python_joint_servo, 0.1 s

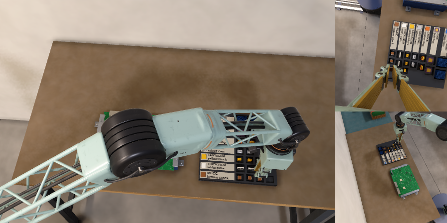R joints 67 59 61 0 62 23, 418 -923 953, -1 3 -100, 100 -1 -1, 11. Torso joints 153. Base. Camera -82 -637 2223, 49 4 -87, 7 -100 -1
arm.servo_j([1.174, 1.023, 1.057, 0.005, 1.090, 0.405])
arm.gripper.move(0.011)
torso.move(0.153)
base.move(0.000, 0.000, 0.000)

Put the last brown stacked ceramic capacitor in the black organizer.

arm.servo_j([1.189, 1.088, 0.934, -0.001, 1.122, 0.394])
arm.gripper.move(0.000)
